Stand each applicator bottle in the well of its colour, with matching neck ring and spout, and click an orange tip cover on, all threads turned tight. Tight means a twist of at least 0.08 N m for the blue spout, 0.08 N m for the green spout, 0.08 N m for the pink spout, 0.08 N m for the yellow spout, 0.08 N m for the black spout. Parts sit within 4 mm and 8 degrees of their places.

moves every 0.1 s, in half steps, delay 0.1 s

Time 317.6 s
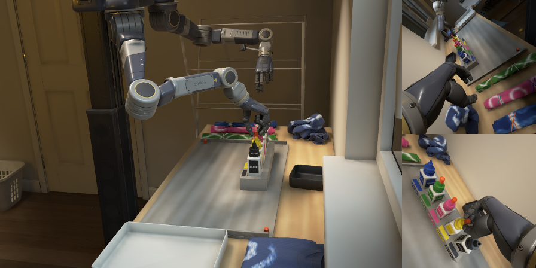C518 R542617619500600500595500530015t514531624i524560625m506563625r490542557l478541552e453570565 L561606737500600500522500598037t515479624i524427625m506427625r490460566l479461559e498550784

Rl500500503
Rm501500500r500500502l500500503
R498498501r500500502l500500502
R498496501r500500502
R497488499r500499503l501500501
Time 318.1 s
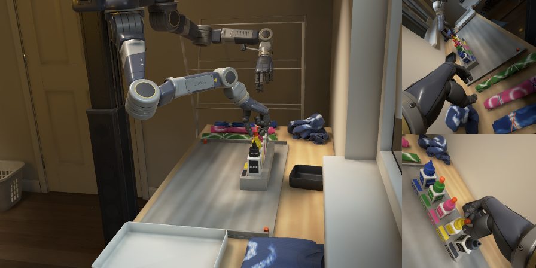C518 R542617619500600500595500530019t514530624i524563625m506564625r490541563l478540557e454570565 L561606737500600500522500598037t515479624i524427625m506427625r490460566l479461559e498550784

R496480497r500500502l501500501
R497478495
R496480493r500500501l500499501
hold
R496496497
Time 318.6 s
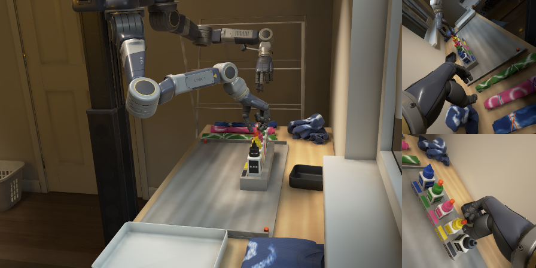C518 R542613619500600500595500530019t514530624i524563625m507564625r490540566l479540559e454568563 L561606737500600500522500598037t515479624i524427625m506427625r490460566l479461559e498550784

hold
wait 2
Rt501504500i500496500m500496500
R500500500
Ri500495500m500496500
R497500499t500503500i500495500m500496500
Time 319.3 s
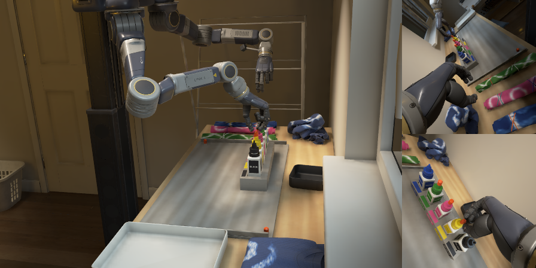C518 R542613618500600500595500530012t515533624i524560625m507560625r490540566l479539559e454568563 L561606737500600500522500598037t515479624i524427625m506427625r490460566l479461559e498550784

R497502499t500503500i500495500m500496500
R497504499t500503500i500495500m500496500
R497506499t500503500i500495500m500496500
R497510499t500503501i500496500m500496501
R497512499t500503501i500497500m500496501
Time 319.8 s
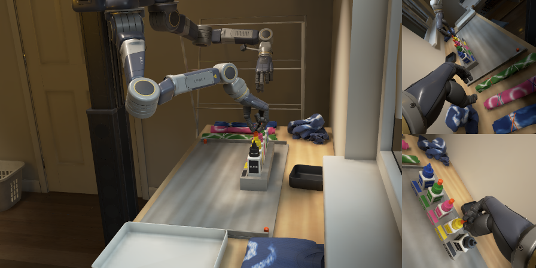C518 R542614618500600500595500530001t515537624i524552626m507554625r490540566l479539559e454569564 L561606737500600500522500598037t515479624i524427625m506427625r490460566l479461559e498550784

R497516499t500505500m500497500
R496522497501500502500t500504498i499498499m500499498
R495528498t501507497i499497499m500497498r500500498l500500498e499502503
Rr500500497l501500497
R495524496i499497499r500500497
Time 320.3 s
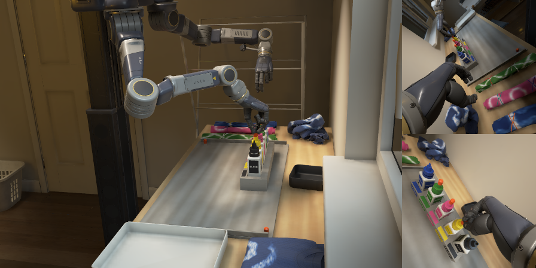C518 R542615619501600501595499530000t515538624i524550625m506553625r490540566l478539559e453569564 L561606738501600500522500598037t515479624i524427625m506427625r490460566l479461559e498550784

Rt501507498r500500497l501501498
hold
R494522496i499498499m500498499l500500499
R496510497t501502499i500503500m500502499
R497494499t500494500i501511501m500510500r500500502l500500502
R500478496t500487500i500516500m500512500r499501504l500500504
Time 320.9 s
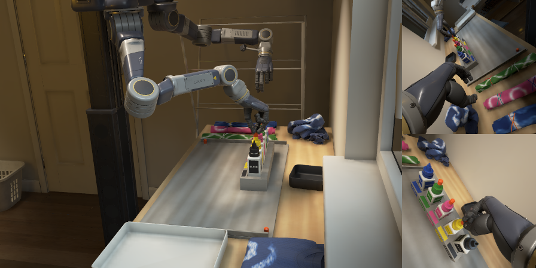C518 R542615619501600501595499530000t515539624i524551625m506553625r491540562l479539555e454569564 L561606738501600500522500598037t515479624i524427625m506427625r490460566l479461559e498550784

R499464485500502500500i500515500m500512500
R492466454500506500500i499509500m500507500r500500502
R491478421500508500500
R492498396500510500500e452480477
R492514383500512500500e450484481
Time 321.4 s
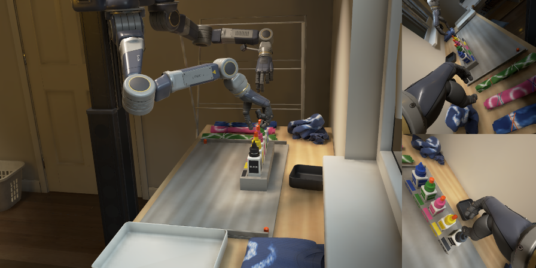C518 R542608609500600500596500527027t515526624i524568626m506568625r490540566l479539559e450565560 L561606738500600500522500598037t515479624i524427625m506427625r490460566l479461559e498550784

R493524380500514500500e452492489
R494530382500514500500e461496495
R494534384499512498500e470498498
R493538385499512498500e479500499
R491542386500512500500
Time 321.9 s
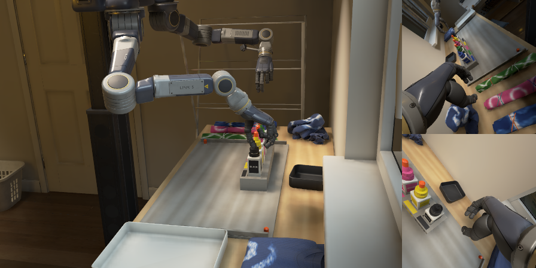C518 R540615577500600501599500515028t515526624i524568626m506568625r490540566l479539559e438563557 L561606737500600500522500598037t515479624i524427625m506427625r490460566l479461559e498550784

R492546387500512500500
R494550391498512501500
R493554394497512499500e521506505
R494558395499510498500e530508507
R493562398500510500500e543512509
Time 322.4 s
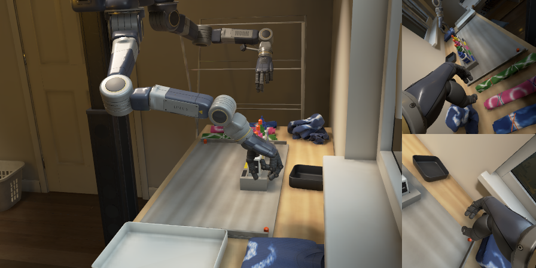C518 R539629546500600501600500503028t515526624i524568626m506568625r490540566l479539559e438564559 L561606737500600500522500598037t515479624i524427625m506427625r490460566l479461559e498550784

R492566410498510501500e554514513
R495566424497508499500e561512518
R495560455
R495548487498502501500
R496526500
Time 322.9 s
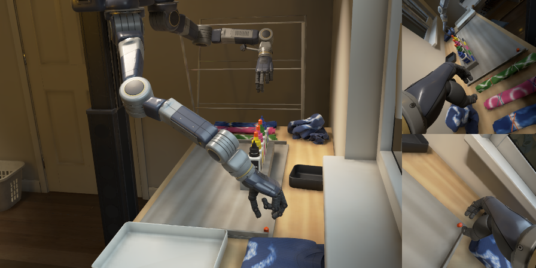C518 R538646524500600501600500496028t515526624i523568626m506568625r490540566l479539559e452568563 L561606737500600500522500598037t515479624i524427625m506427625r490460566l479461559e498550784

hold
R497498499
hold
hold
hold
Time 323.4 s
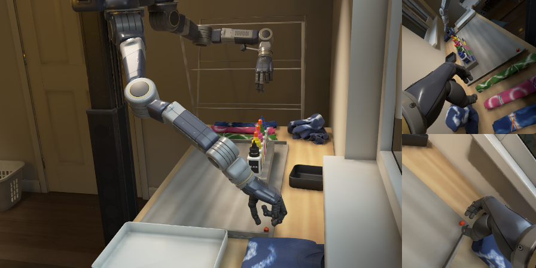C518 R538650524500600500600500495028t515526624i523568626m506568625r490540566l479539559e454569564 L561606737500600500522500598037t515479624i524427625m506427625r490460566l479461559e498550784

hold
hold
R497498504
hold
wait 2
R497512504t500505500i500494500m500496500
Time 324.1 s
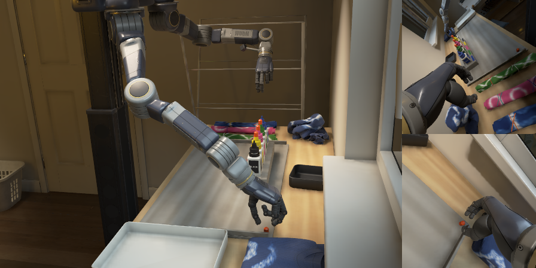C518 R538650524499600500600501496028t515526624i523568626m506568625r490540566l479539559e454569564 L561606737500600500522500598037t515479624i524427625m506427625r490460566l479461559e498550784

R497524504499500498500
R496526502t500505500i500494500m500496500
R498522501t500504500i500494500m500496500
R498514501t500503500i500494500m500496500
R498508501t500504500i500494499m500496500
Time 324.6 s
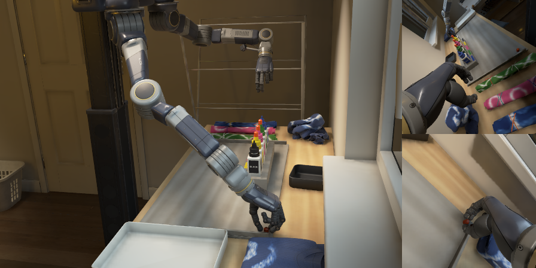C518 R538656524500600500600500496014t515532624i524560626m506562625r490540566l479539559e457570566 L561606737500600500522500598037t515479624i524427625m506427625r490460566l479461559e498550784

Rt500504500i500494499m500495500
Rt500504500i500495500m500495500
Rt500500499i500496500m499500500
Rt500503499i500500499m500499499
Rt501508498i499499499m500497498r500500499l500500499
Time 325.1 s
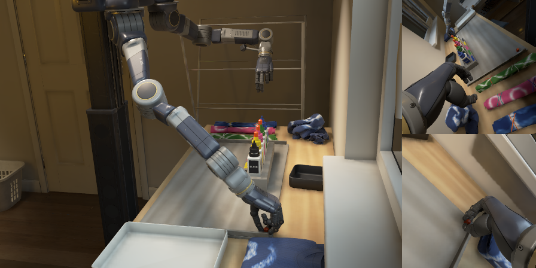C518 R538656524500600500600500496007t515534624i524553626m506558625r490540566l479539559e459571567 L561606737500600500522500598037t515479624i524427625m506427625r490460566l479461559e498550784

R498494501t501510498i499499499m500496498r500500497l500500497
R498478501t501508498i499498499l501500497
R496458502t500507498i499497499m500495498r500500497
R497440513r500500497l501501498
R498428528l500500498e445482472
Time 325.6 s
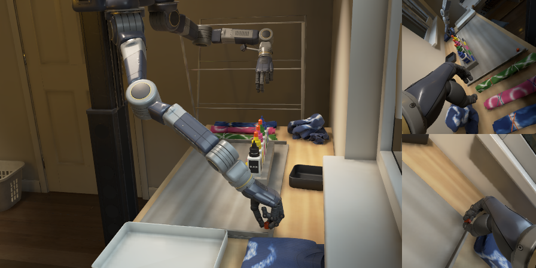C518 R538652524500600500600500496005t515536624i523553625m506559625r490540563l479539556e455570565 L561606737500600500522500598037t515479624i524427625m506427625r490460566l479461559e498550784

R499430559502498499500r500500497l500500498e438482476
R498438589502496499500t500508498i500497499m499494498l500500498e441488485
R500444606t500509497i499496498r500501497l500501498e453490491
R501444612502496499500t500510496m499493497l500501498e465490493
R502448614t500510497m500493497
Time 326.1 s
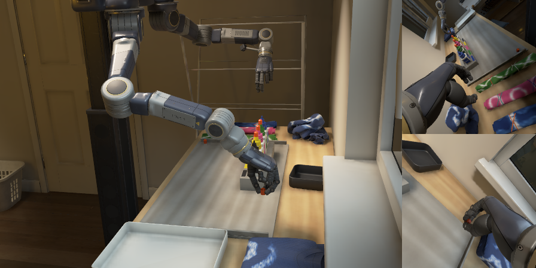C518 R538633545501600499600499498004t515537624i523553625m506558625r490541558l479540553e438566560 L561606737500600500522500598037t515479624i524427625m506427625r490460566l479461559e498550784

R501450612501496502500r499501499l500501499
R499452613501496502500l500501499
R499452613502496499500e505504502
R500454614502496499500r500501499e515506503
R499456613e528510506
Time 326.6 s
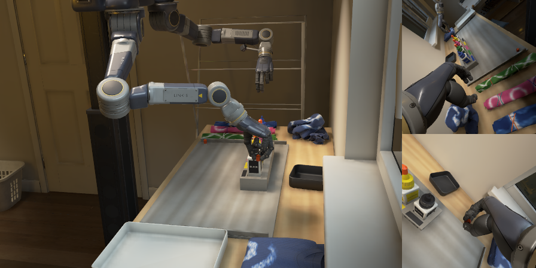C518 R538620576501600500600499501004t515536624i523553624m506558625r490542557l478542551e434567560 L561606737500600500522500598037t515479624i524427625m506427625r490460566l479461559e498550784

R498464606501498502500
R500472597501496502500
R500486570
R499500541502498499500t499508497i500498499r500501500
R497502520t499507498i500499500m500494498
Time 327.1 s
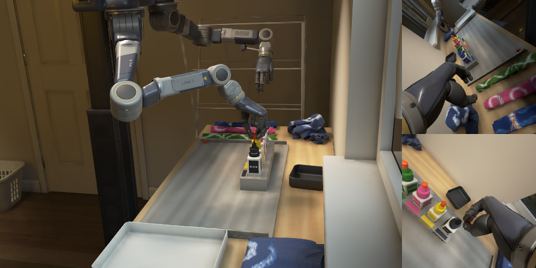C518 R538613600500600500600500504004t515536624i523553624m506558625r490542556l478542551e442570563 L561606737500600500522500598037t515479624i524427625m506427625r490460566l479461559e498550784

hold
R497500499
Rm499494497
hold
hold
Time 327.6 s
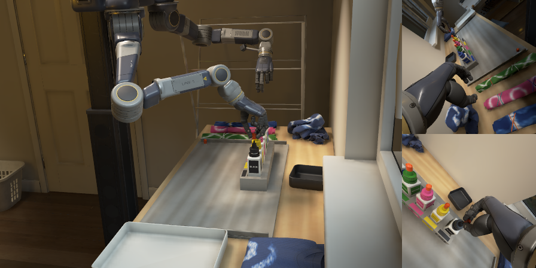C518 R538613602500600500600500504005t515536624i523553625m506558625r490543556l478542551e442571564 L561606737500600500522500598037t515479624i524427625m506427625r490460566l479461559e498550784

hold
hold
R496500497
hold
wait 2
R498502501
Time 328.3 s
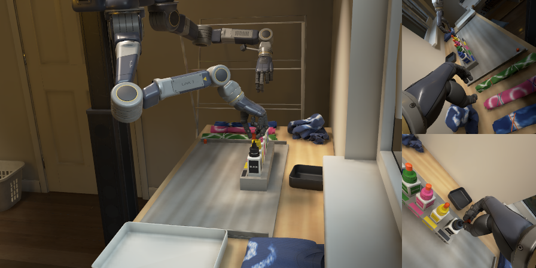C518 R538613602500600500600500504005t515536624i523553625m506558625r490543556l478542551e442571564 L561606737500600500522500598037t515479624i524427625m506427625r490460566l479461559e498550784

R498506501498500501500
R498510501
R498510501
R498510501
R497510499
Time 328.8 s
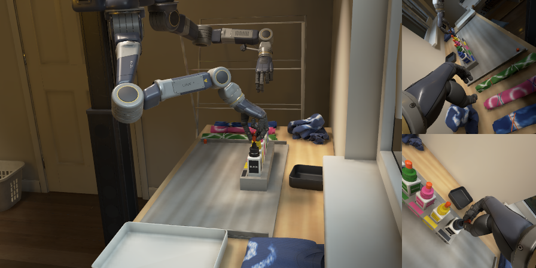C518 R538615602500600500600500504004t515536624i523553625m506558625r490543556l478542551e442572564 L561606737500600500522500598037t515479624i524427625m506427625r490460566l479461559e498550784

R497512499t500508497m500494497
R497512499t500510497i500498500m500493497
R497508499t500511497m500492497
Rt500509497m500493497
Ri500499499
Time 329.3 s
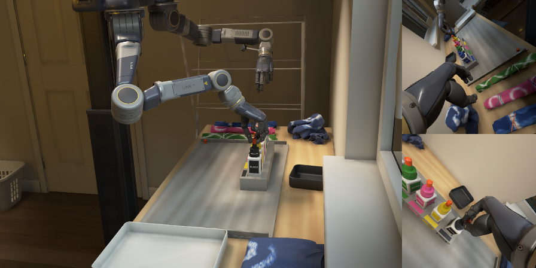C518 R538618602500600500600500504004t515537624i523552625m506558625r490543556l478542551e442573565 L561606737500600500522500598037t515479624i524427625m506427625r490460566l479461559e498550784

hold
Rt500506498m499494498
Rt500502499i500500501m500498499
Rt500499500i500501501m500501500
Rt500498500i500502500m500502500
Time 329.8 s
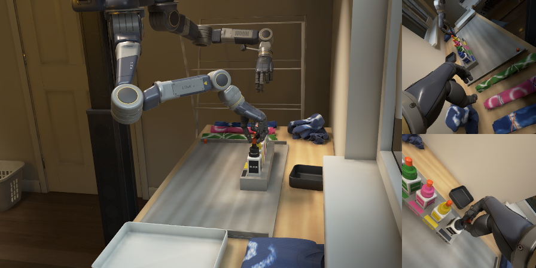C518 R538618602500600500600500504005t515536624i524552625m506559626r490543556l478542551e442573565 L561606737500600500522500598037t515479624i524427625m506427625r490460566l479461559e498550784

Rt500497500i500504500m500503500
Rt500496500i500505500m500504500
Rt500496500i500509500m500504500r500498503l500498504
Rm500502500r500497504l500499503
Ri500505500r500498506l501498505
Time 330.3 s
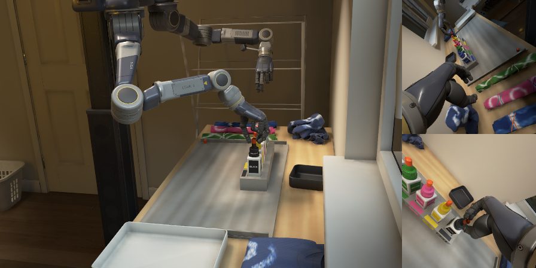C518 R538618602500600500600500504017t515531624i524560625m506564626r490542558l478541553e442573565 L561606737500600500522500598037t515479624i524427625m506427625r490460566l479461559e498550784

Rl500500503
Rl500500503
R497498499i500501500r500500502l500500502
R497494499r500500502
R497488499r500500502l501500501
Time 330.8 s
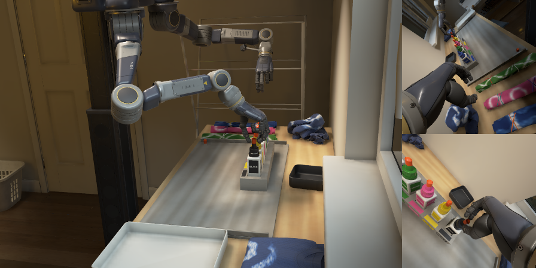C518 R538617602500600500600500504019t515530624i524564625m506564626r490540564l478540558e442573565 L561606737500600500522500598037t515479624i524427625m506427625r490460566l479461559e498550784

R497482499r500500502l501500501e506488490
R495478496
R495480494l500499501
R495488496
hold
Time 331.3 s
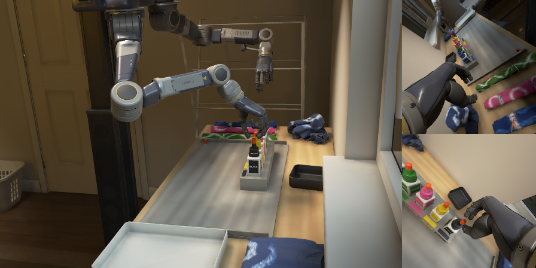C518 R538613601500600500600500504019t515530624i524564625m506564626r490540566l479539559e442571563 L561606737500600500522500598037t515479624i524427625m506427625r490460566l479461559e498550784

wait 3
Rt500504500i500496500m500494499
R497500499
Rt500504500i500496500m500495500
R497502499t500504500i500496500m500496500
Rt500504500i500496500m500496500
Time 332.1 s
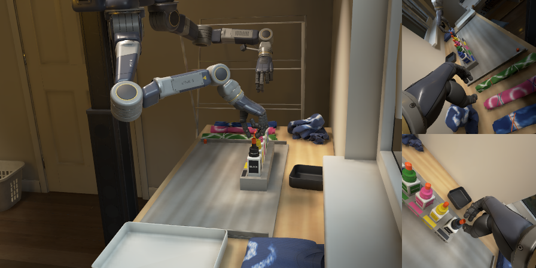C518 R538613601500600500600500504011t515534624i524560625m506559625r490540566l479539560e442570563 L561606737500600500522500598037t515479624i524427625m506427625r490460566l479461559e498550784

R497502499t500504500i500496500m500495500
R497506499t500504500i500495500m500495500
R497510499t500504500i500495500m500496500
R497514499t500504500i500495500
R496518500t500501500i499500500
